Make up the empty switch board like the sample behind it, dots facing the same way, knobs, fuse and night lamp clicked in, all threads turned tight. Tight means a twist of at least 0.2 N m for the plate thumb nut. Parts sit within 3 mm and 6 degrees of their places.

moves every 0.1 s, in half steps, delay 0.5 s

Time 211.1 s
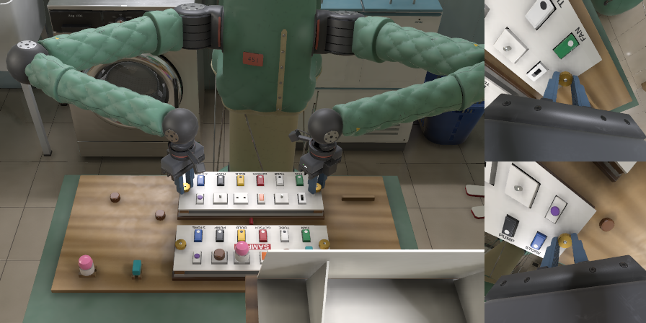C543 R466795542500600501433501426024e357738606 L554795545499600500576501565024e672723589

R502498502500498500490 L500498502500500500490
R500498502500500500490 L500498502500500500490
hold
R500498502500506500500 L500498502500506500500
R502498502500524500500 L500498502500526500500
R502498502500538500500 L502498502500538500500
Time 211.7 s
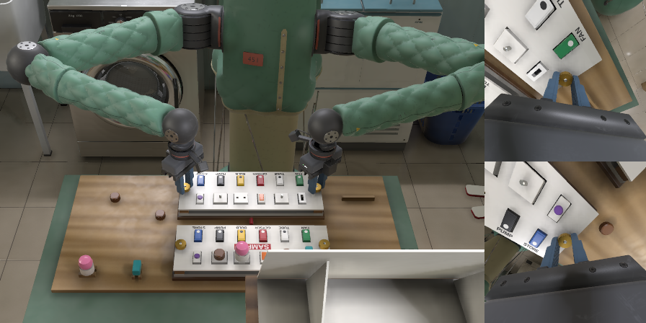C543 R466795542500600501442501419024e357738606 L554795545499600500576501565024e672723589

R502498502500528500500 L502498502500528500500
hold
hold
R500498502500518500500 L500498502500516500500e493502493
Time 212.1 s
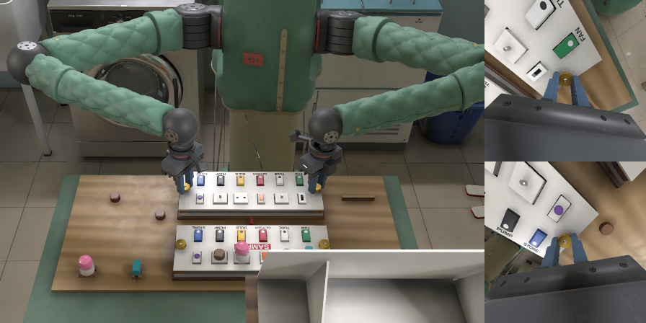C543 R466795542500600501441501419023e357738606 L554795545499600500577500564023e672724588

R500498502500532500500 L500498502500526500500
R500498502500526500500 L500498502500522500500
R502498502500512500500
hold
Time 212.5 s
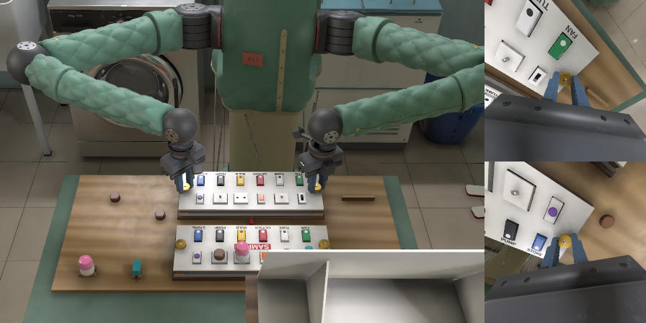C543 R466795542501600501428501431023e357738606 L554795545500600500587500550023e672725588

hold
L502498502500510500500
L502498502500518500500
hold
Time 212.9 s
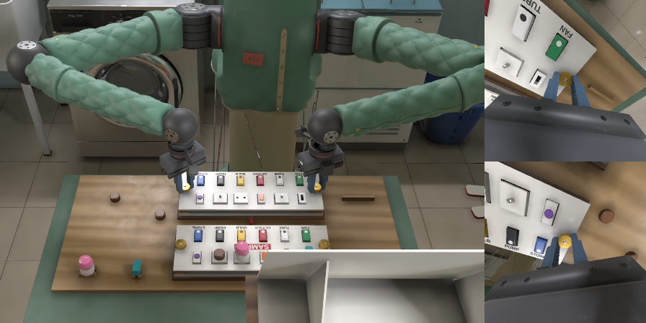C543 R466795542501600501419501441023e357738606 L554795545500600500592500539023e672725588

hold
L502498502500504500500
hold
hold
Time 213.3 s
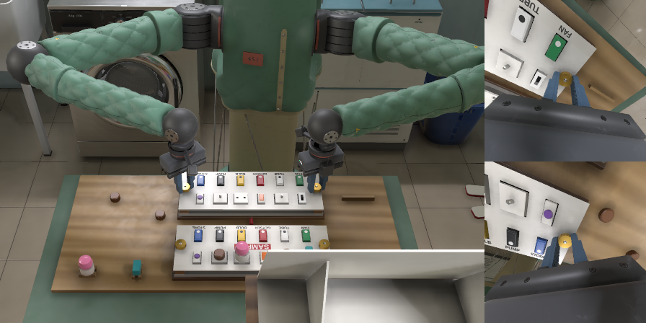C543 R466795542501600500418501442023e357738606 L554795545500600500592500538023e672725588

R500498502500502500515 L502498502500504500515
hold
hold
L500496502
hold
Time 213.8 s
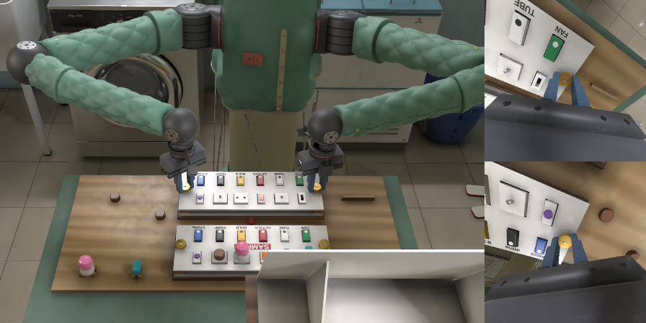C543 R466795542501600500418501442023e357738606 L554795545500600500595500532023e672725588

R502496502
hold
hold
hold
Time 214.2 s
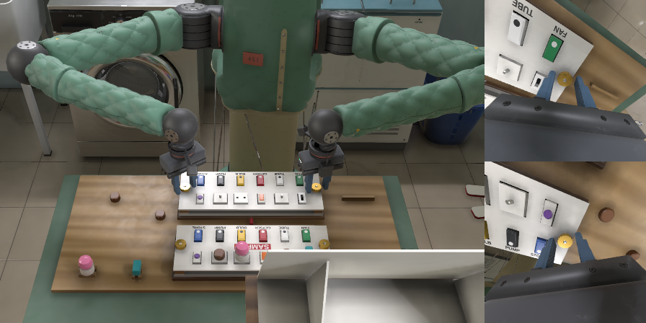C543 R466796542501600500418501443038e357738606 L555795545500600500595500531038e672726588

hold
hold
L497498504
hold
L500498502
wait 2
R498480498500498500500 L502482502
R491464492500496500500 L504464503e498486502
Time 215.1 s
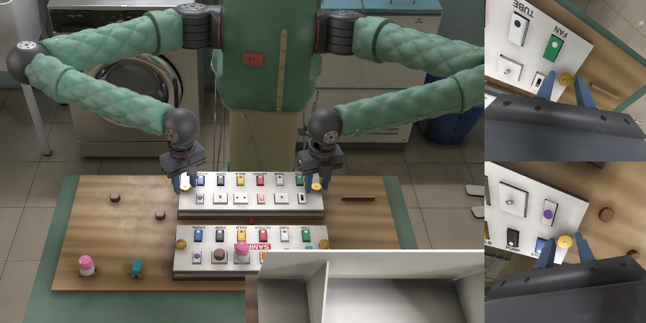C543 R466795542501600501418501443038e357738606 L554795545500600501595500530038e672726588

R476460477500490500500 L515436505e507476514
R457472459500484500500 L531414508e521472529
R444498444498478502500 L554402513e538476546
R439520437498476502503 L576402517498498500500
R453530450500480502500 L600422520
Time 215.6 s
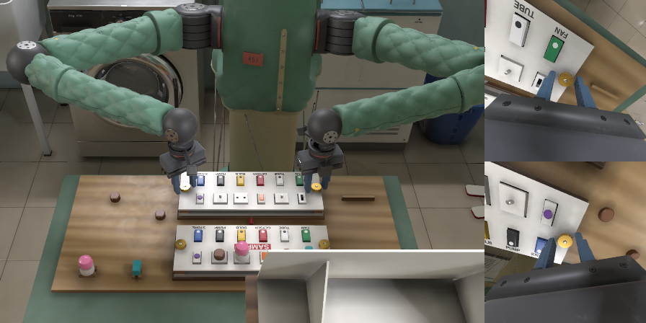C543 R466794541501600501418501443038e357738606 L554794545500600501595500530038e672725588

R470528467500488500500 L616446523500500500500e573520582
R488518487498494500500 L623472525e574532586
R496504497 L620488524e567538583
L602498521e553536570
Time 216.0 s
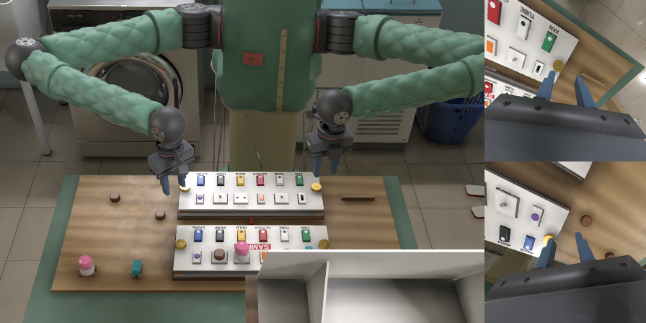C543 R460789535501600501423501436038e356737608 L558781546500600500595500530038e677719595

L582500517
L554498513
L533498509
L515498505
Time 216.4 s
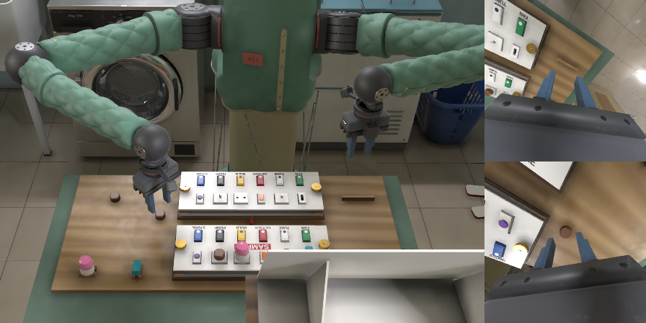C543 R451796525500600500432500427041e355741608 L582767550499600499595501531038e692722613

hold
hold
hold
hold
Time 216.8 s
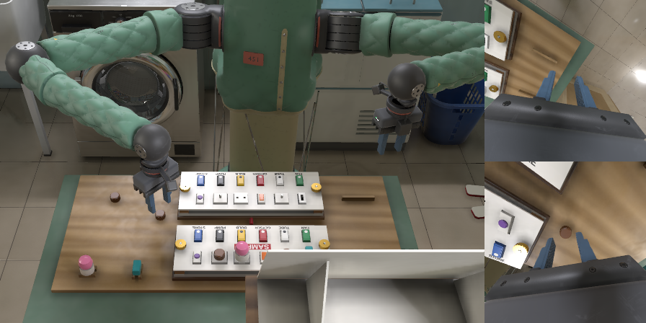C543 R451795526500600500432500427041e355741608 L600767554499600500595501531038e702729627

hold
R498496502 L496496501
hold
R498498502
L497496504
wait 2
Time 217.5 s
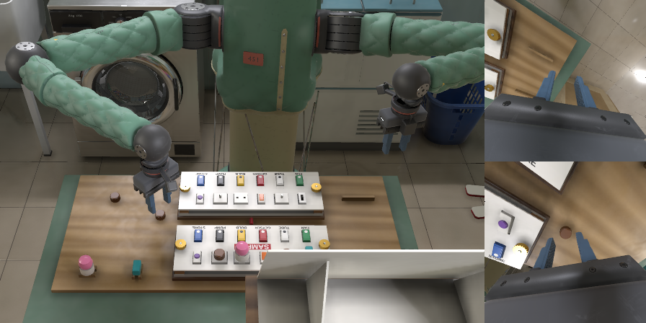C543 R451796525500600500432500427041e355741608 L603767554500600500595500531038e703730629

hold
hold
hold
R499508504
R499520504
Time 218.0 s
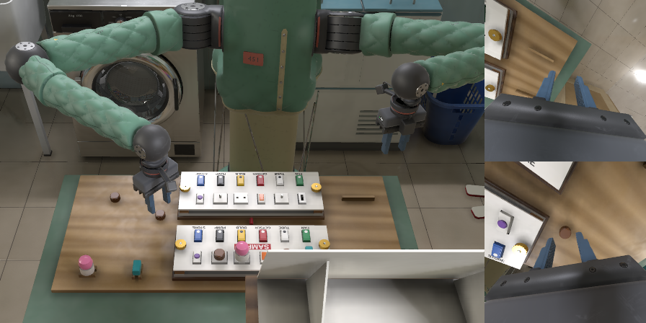C543 R451796525500600500432500427041e355741608 L602767554500600500595500531038e703730629

R497534504502500500500
R498540502
R498532502e506508491
R500520502e508504489
R499508504
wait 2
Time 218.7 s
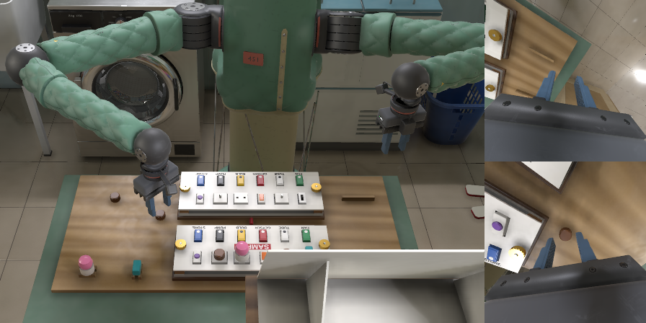C543 R451800526500600500432500427041e354743608 L602767554500600500595500531038e703730629

R500498502500500500475
hold
hold
hold
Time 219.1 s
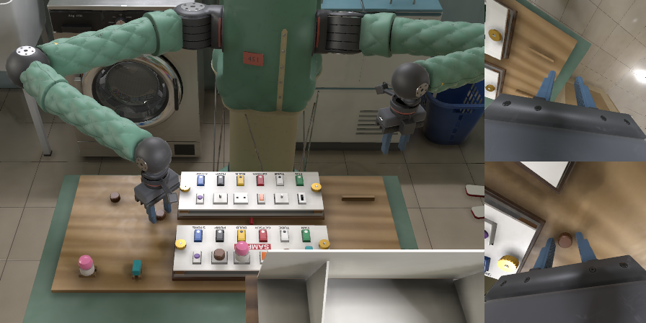C543 R451805526500600501432501427041e355744608 L602767554500600500595500531038e703730629

hold
hold
hold
hold
R500480502
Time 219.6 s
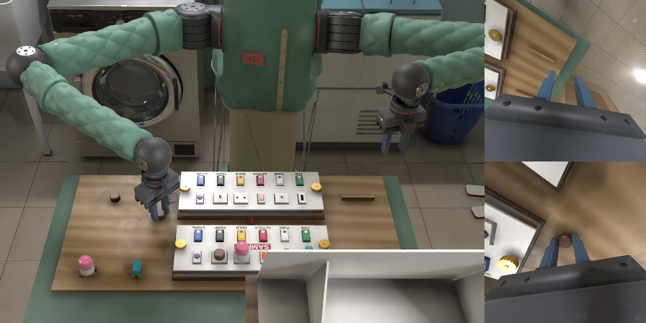C543 R451805526500600501432501427025e355744608 L602767554500600500595500531038e703730629

R502458502
R512430502
R527416506
R557430510
R583456513e550474447
R611482514e565478432
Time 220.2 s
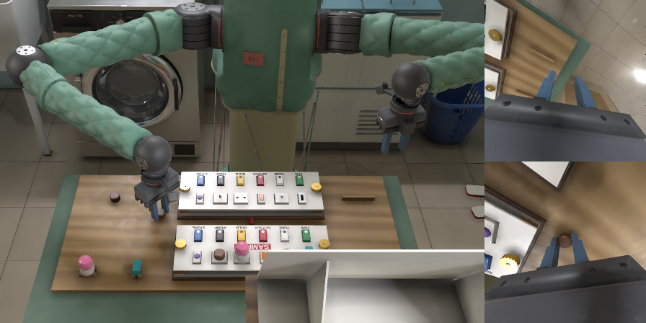C543 R451804526500600501432501427025e355743608 L602767554500600500595500531038e703730629

R623492517498500500500e574480427
R631498518 L500498502
R629496518
R629498520
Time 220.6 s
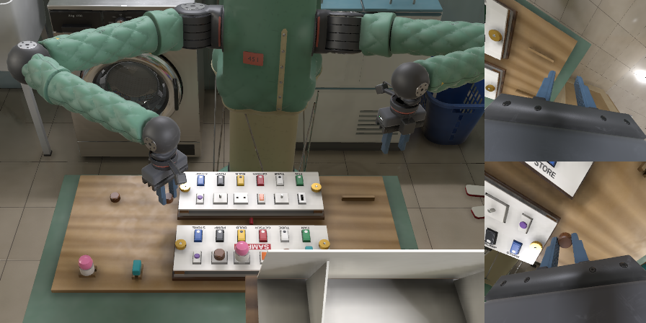C543 R459789527500600501432500427025e358738605 L602767554500600500595500531038e703730629

R633498521e601490427
R633498519
R627496518
R607498516
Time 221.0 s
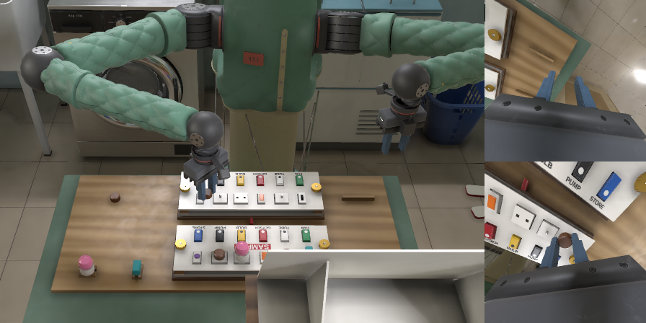C543 R485788530499600500432500427025e372733591 L603767554500600500595500531038e703730629

R589498514
R559504510
R533510507
R511508504
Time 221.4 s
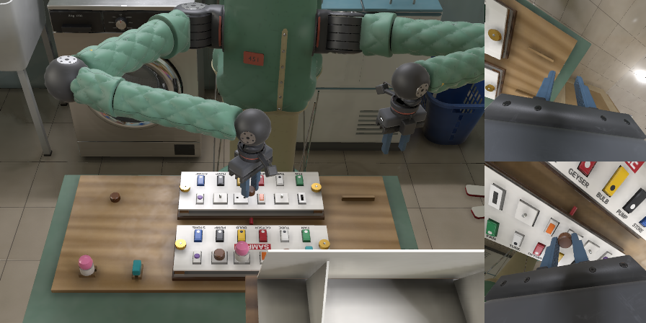C543 R513788533499600500432500427025e391730577 L603767554500600500595500531038e703729629

hold
hold
hold
hold
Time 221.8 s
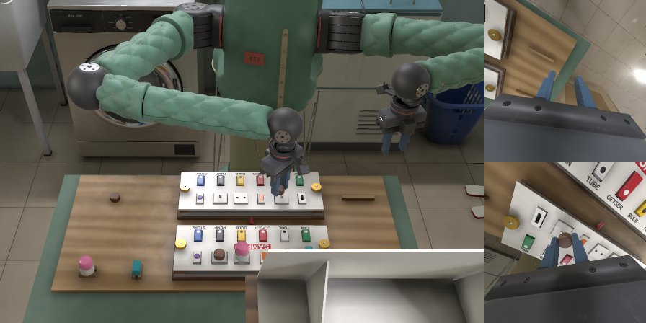C543 R530789535500600500432500427025e407730569 L602767554500600500595501531038e703729628

hold
hold
hold
hold
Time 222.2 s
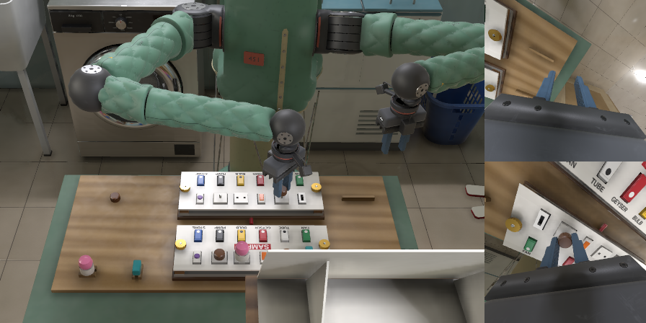C543 R531790536500600500432500427025e408730568 L602767554500600500595500531038e703729628

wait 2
R497500504e507500497
R497504504
R500506502
R500508502
R500510502
R498508502
R498504502
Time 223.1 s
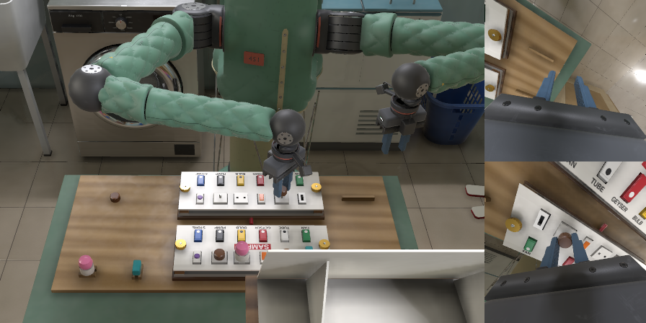C543 R531790536500600500432500427025e408730568 L602767554500600500595500531038e703729628

hold
hold
hold
R497500504
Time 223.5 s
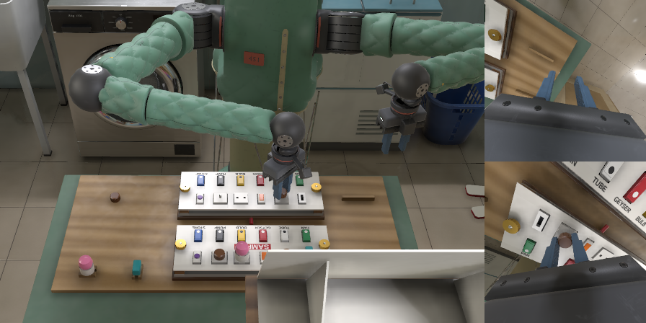C543 R531792536500600500432500427025e408731568 L602767554500600500595501531038e703729628

R497504504
R498508502
R498510502
R498510502
R498514502
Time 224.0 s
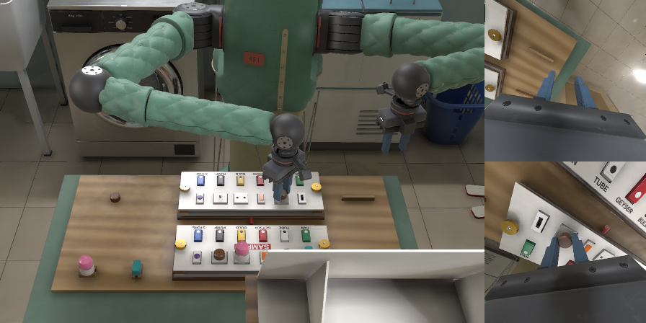C543 R531793536500600500432500427025e408731568 L602767554500600500595501531038e703729628

R498516502
R498520502
R498520502500500502500
hold
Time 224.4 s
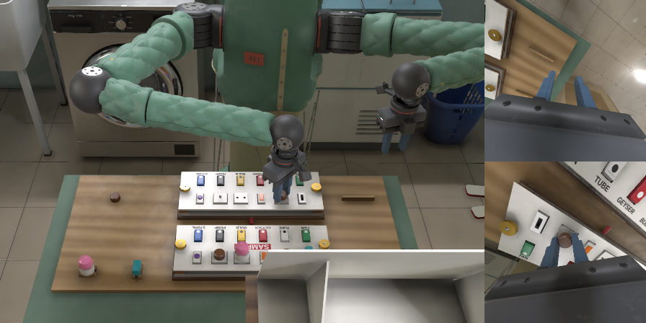C543 R531794536500600500432500427025e408732568 L602767554500600500595501531038e703729628

hold
R497510504500500500500
R497502504
R497498504
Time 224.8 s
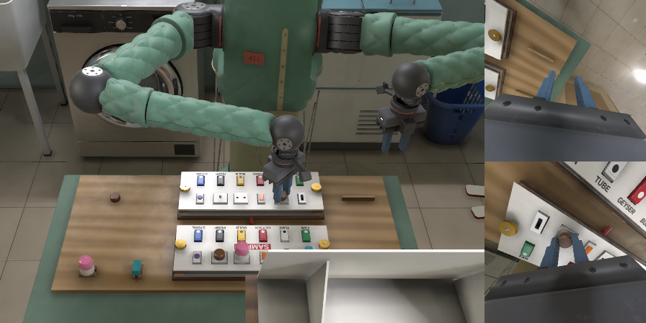C543 R531794536500600500432500427025e408732568 L602767554500600500595501531038e703729628

R497496504
hold
hold
hold
hold
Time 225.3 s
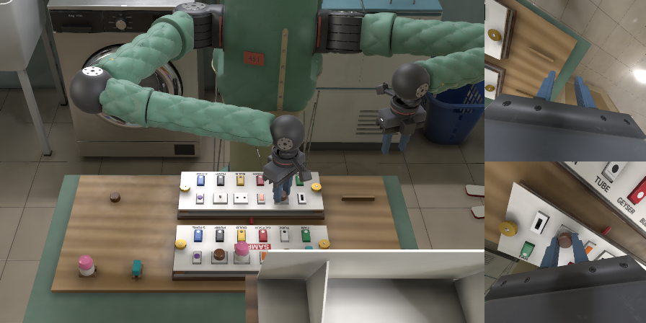C543 R531794536500600499432499427025e409732568 L602767554500600500595500531038e703729628

R497494504
hold
R497492504
hold
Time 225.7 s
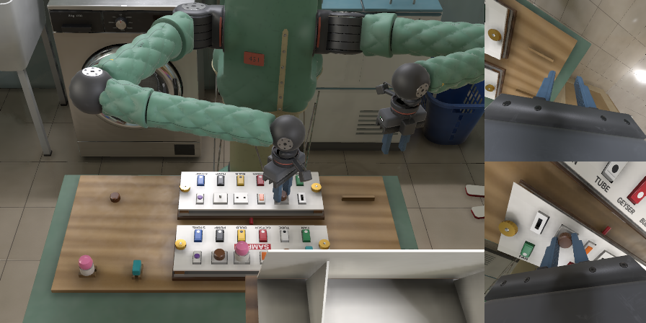C543 R531794536500600499432499427025e408732568 L602767554500600500595501531038e703729628

hold
R497496504
hold
hold
hold
R498498502
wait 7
R498498502500500500511
hold
hold
hold
hold
hold
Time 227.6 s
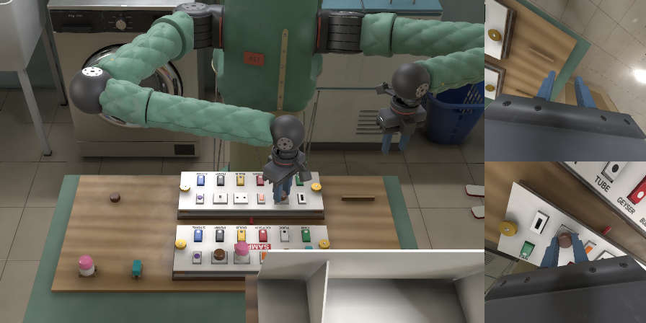C543 R531794536500600499432500427025e408732568 L602767554500600500595501531038e703729628

hold
R497478504
R491458504
R473450505
R448458506
R417474506
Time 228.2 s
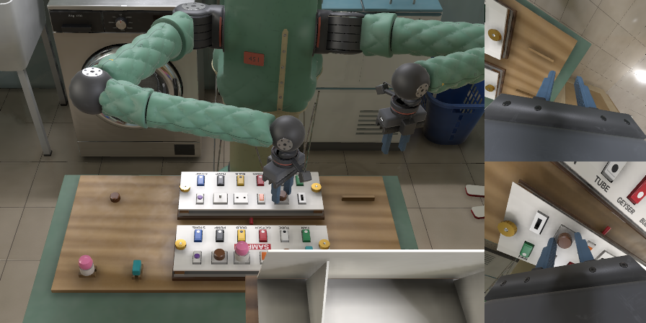C543 R531794536500600500432500427036e408732568 L602767554500600500595500531038e703729628

R395488505500500500504
R380496506e408512553
R372498507e402512562
R372498509e407514565
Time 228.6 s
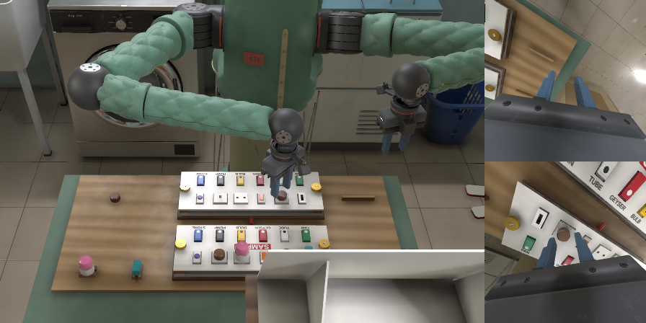C543 R529788536500600499432499427036e406729569 L603767554499600500595501531038e703729628

R368498508
R368498508
R368498508
R368498508e423520580
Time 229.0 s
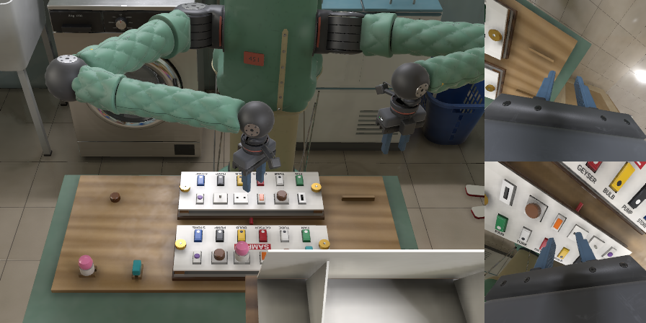C543 R508785537500600499432499427040e389730579 L602767554500600500595500531038e703729628

R372498509e431516580
R368498508e432520584
R370498508e441524580
R368502506e445526581
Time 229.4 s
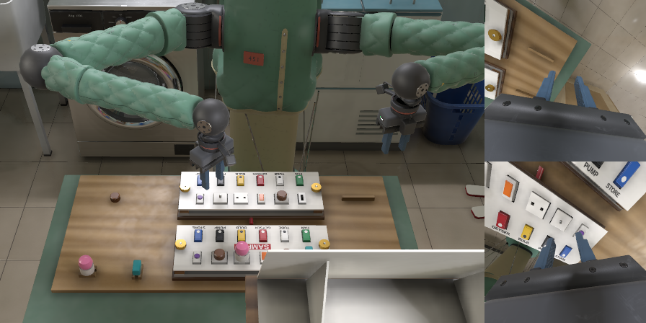C543 R482785538500600499432499427040e368733595 L602767554499600500595501531038e703729629

R374510507500500500500e452526578
R384528507e459530569
R405540505e471528553
R432540505
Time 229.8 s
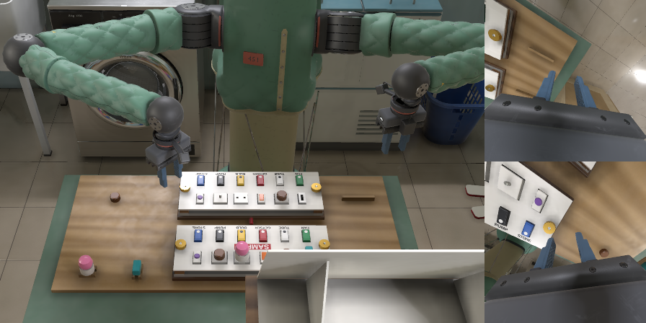C543 R454785539500600499432500427040e352737613 L602767554499600500595501531038e703730629

R461528502
R483512503
hold
R500496502500500500500
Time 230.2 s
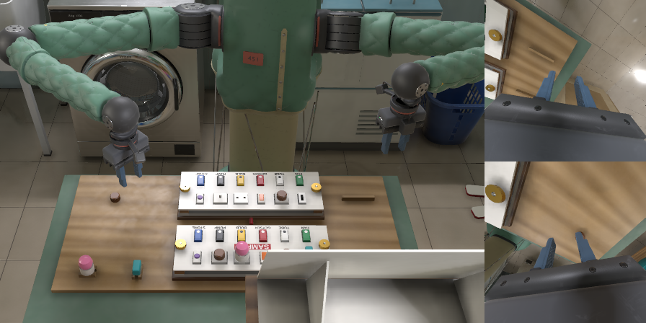C543 R428788540500600499432500427040e340742631 L602767554500600500595500531038e703730629

hold
hold
hold
hold
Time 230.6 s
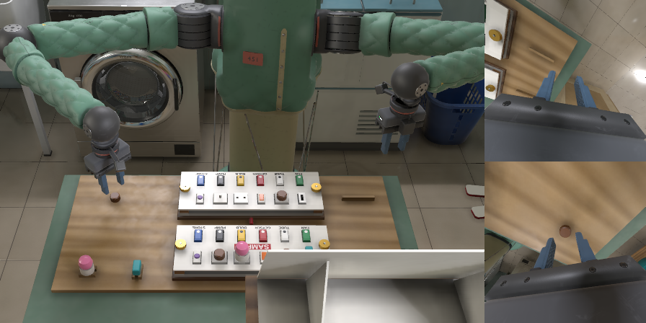C543 R418795541500600500432500427040e337745638 L602767554500600500595500531038e703730629

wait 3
R504498501
R506498501
hold
hold
R500496502
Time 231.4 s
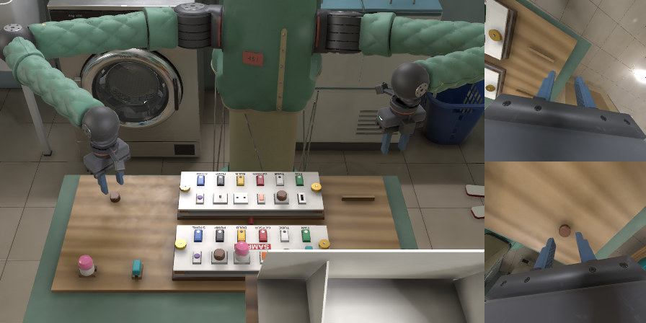C543 R418795541500600500432500427040e337745638 L602767554500600500595500531038e703730629

hold
hold
hold
hold
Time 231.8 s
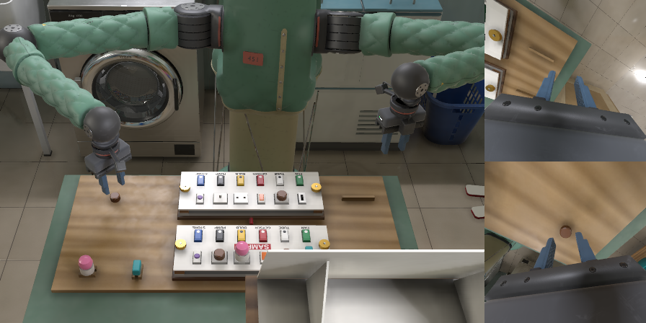C543 R418795541500600500432500427040e337745638 L602767554500600500595500531038e703730629

R500510502
R500522502
R500536502
R500540502
R500536502
R500522502
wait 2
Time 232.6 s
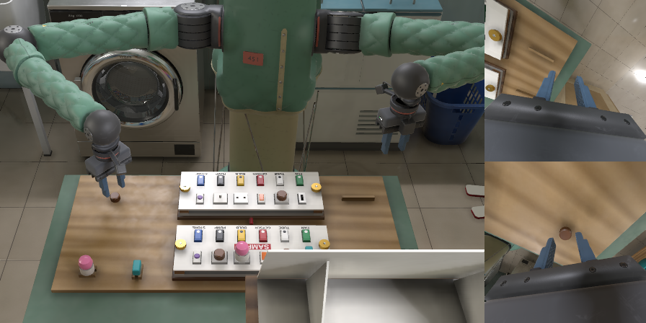C543 R418797541500600500432500427040e337746638 L602767554500600500595500531038e703730629

R500498502
R500498502500500500476
hold
hold
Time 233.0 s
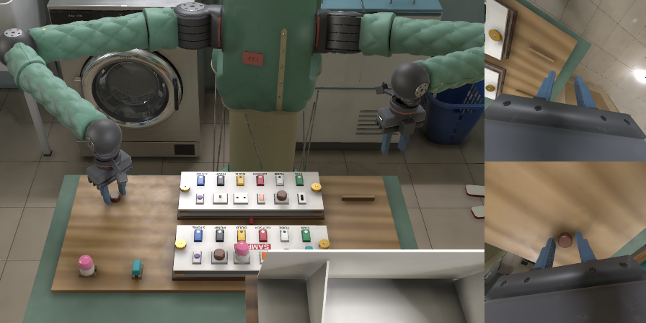C543 R418805541500600500432500427040e337749638 L602767554500600500595500531038e703730629

hold
hold
hold
hold
hold
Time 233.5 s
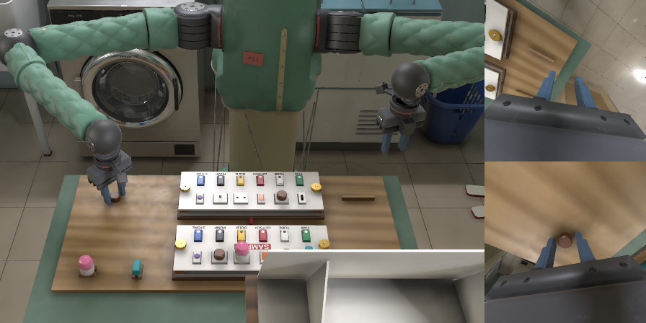C543 R418805541500600500432500427028e337749638 L602767554500600500595500531038e703730629

R502482502
R502462502
R510432500e510476482
R525412499e516466471
R552414496e524466454
R575438495e533472437
R597466493e545476419
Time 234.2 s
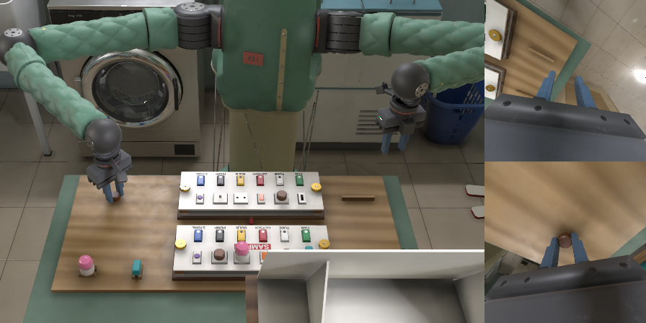C543 R418803541500600500432500427025e337749638 L602767554500600500595500531038e703730629

R616486491e553478409
R626496491e561482402
R626498491500500500500e567484401
R626498493e573484403
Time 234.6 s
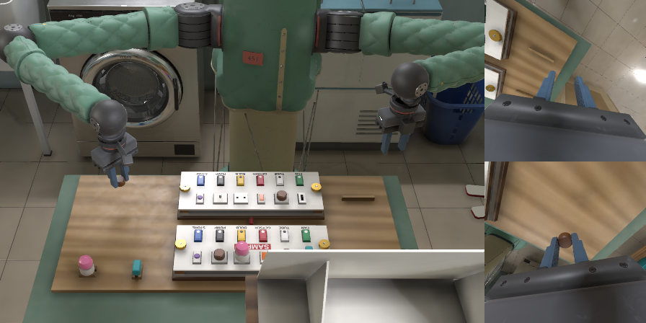C543 R425788540500600500432500427025e339743634 L602767554500600500595500531038e703730629

R626498491e576486405
R624496491e582484408
R614498492
R599504494
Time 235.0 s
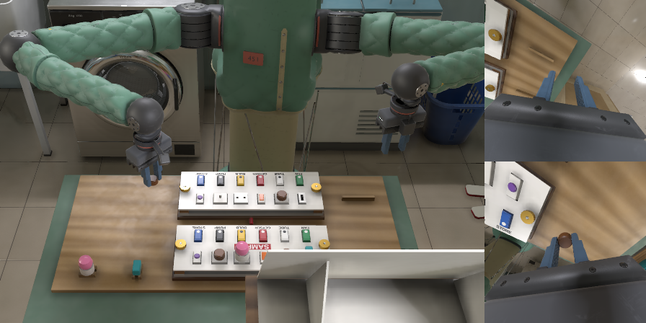C543 R446785538500600500432500427025e348738618 L602767554500600500595500531038e703729629

R576512495
R549516498
R524518501
R508512502
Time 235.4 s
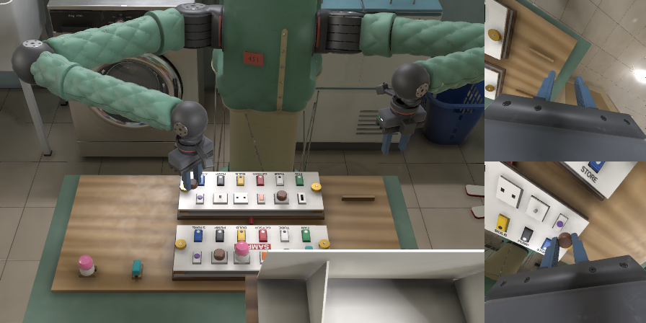C543 R472785536499600500432500427025e363734600 L602767554500600500595500531038e703730629

hold
hold
hold
hold
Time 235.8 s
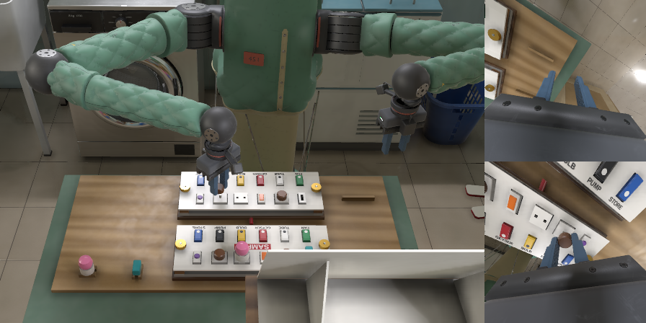C543 R490788534500600500432500427025e375733588 L602767554500600500595500531038e703730629

hold
R495498503
hold
hold
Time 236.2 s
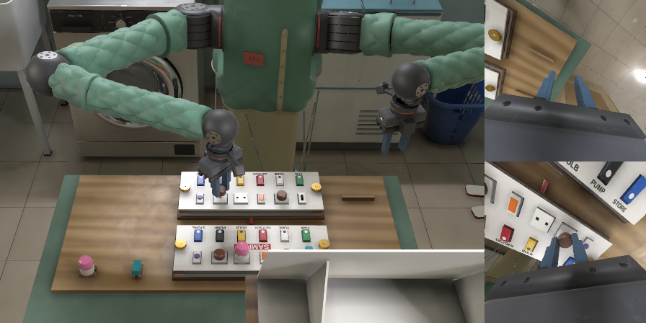C543 R491789534500600500432500427025e376734587 L602767554500600500595500531038e703730629

R498498502
hold
hold
hold
hold
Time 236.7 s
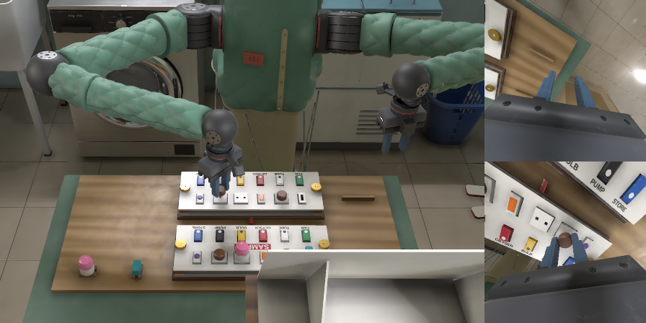C543 R490790534500600500432500427025e376734588 L602767554500600500595501531038e703730629

hold
R499500504
R499504504
R499508504
R497508504
R498508502
R498508502
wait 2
